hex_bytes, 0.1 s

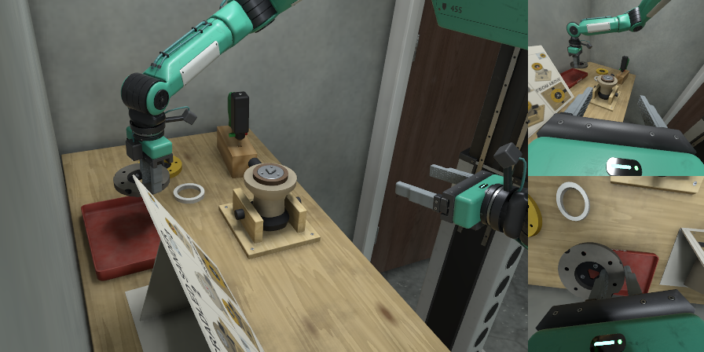R -219 573 889, -2 100 3, 65 4 -76, 30. L 282 418 687, -62 17 77, 78 0 63, 85. Base. Camera 710, 2 52 85, 100 -4 0

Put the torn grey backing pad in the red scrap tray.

73F7BB89C7F68078D2FFF8008008008008008003A3800800800
